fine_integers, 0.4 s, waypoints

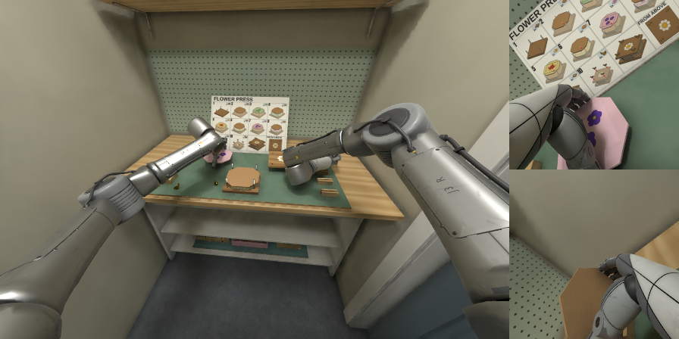R 854 -291 85, 99 -14 -6, -14 -99 1, 104, tips 6 -29 123, 25 126 127, 6 126 128, -11 126 124. L 876 182 27, 10 -1 -100, -99 9 -10, 104, tips 7 29 123, 25 -128 126, 6 -128 127, -11 -128 123. Base. Head 1 34. Camera 141 1 454, 83 1 -56, 1 -100 0
85422,-29145,8460,22120,-1531,20756,10370,649,-2940,12350,2518,12608,12691,648,12556,12808,-1088,12603,12371,87597,18220,2734,-20738,22661,-1084,10370,655,2909,12342,2453,-12843,12576,644,-12799,12717,-1138,-12776,12318,0,0,0,127,5912

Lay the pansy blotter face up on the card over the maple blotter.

85683,-29249,8463,22071,-1623,20704,10370,530,-2293,12788,2518,12175,12854,647,12332,12785,-1084,12030,12679,87634,18208,2536,-20746,22667,-1072,10370,549,2235,12759,2450,-12311,12761,643,-12580,12671,-1138,-12575,12418,22,-10,0,130,5913
